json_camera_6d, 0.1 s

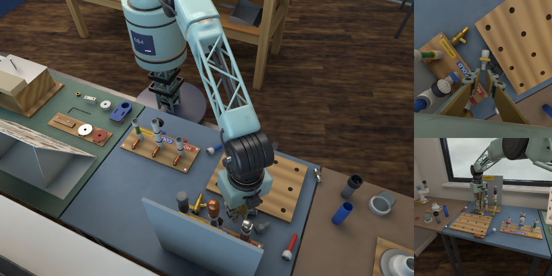R 98 235 956, 2 59 80, 92 -33 23, 20. Base. Camera 977, -2 -60 -80
{"arm": {"position": [0.098, 0.235, 0.956], "rotation": [-0.403, -0.733, 0.548, 0.915, -0.332, 0.228], "gripper": 0.020}, "base": [0.000, 0.000, 0.000]}

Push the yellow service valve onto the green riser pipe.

{"arm": {"position": [0.098, 0.238, 0.961], "rotation": [-0.403, -0.733, 0.548, 0.915, -0.332, 0.228], "gripper": 0.020}, "base": [0.000, 0.000, 0.000]}
